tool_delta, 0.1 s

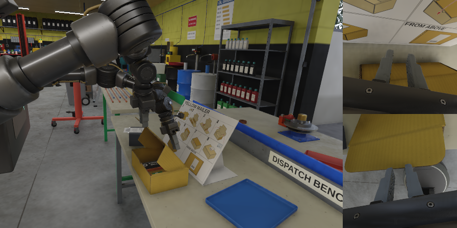R -91 264 795, -1 96 28, 45 25 -86, 20. L 44 440 971, 35 91 -21, 32 -33 -89, 24. Base. Camera 1327, 1 28 96, 100 -5 0

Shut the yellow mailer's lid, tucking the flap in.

R501501501500500500501 L490555530500496498500 B500500500
